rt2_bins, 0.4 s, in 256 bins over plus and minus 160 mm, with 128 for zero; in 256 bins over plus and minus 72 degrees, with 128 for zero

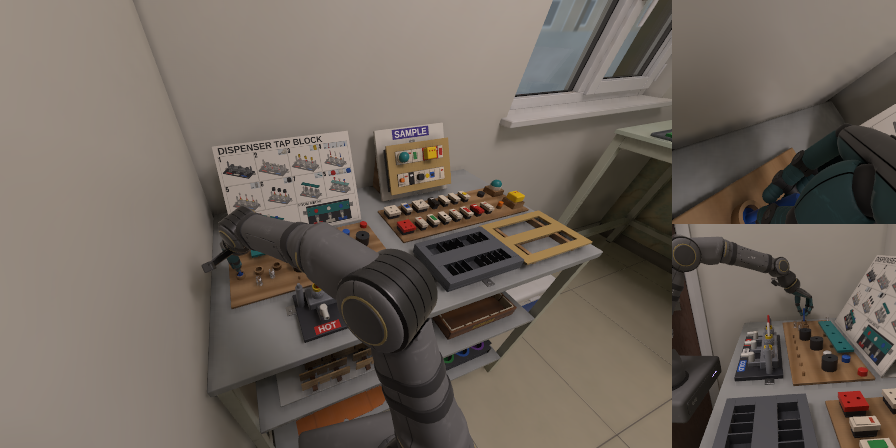R 510 305 53, 0 0 -100, 88 47 0, 2, tips 13 32 104, 17 46 105, 3 47 105. Camera 24 142 539, 77 -15 -62, -20 -98 0

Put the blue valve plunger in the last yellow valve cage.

0 124 112 171 128 128 128 253 128 129 128 128 128 128 128 128 128
